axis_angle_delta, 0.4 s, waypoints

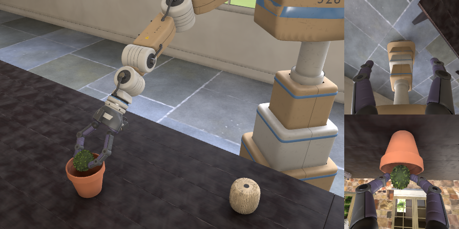R 359 -849 109, 48 -57 -67, 77 64 0, 42, tips 0 -33 146, 0 25 147. L 346 -18 327, 0 0 -100, 0 -100 0, 126, tips 0 75 146, 0 -74 147. Camera 1027 -753 667, -82 16 -55, 19 98 1

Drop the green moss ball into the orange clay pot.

right position: -0.2 0.2 0.9; rotation: 0.24 0.96 -0.13 0.4; gripper: 4.9; thumb: 0.0 -0.5 0.0; index: 0.0 0.4 0.0
left position: 0.1 0.0 0.0; rotation: -0.69 -0.40 -0.61 0.1
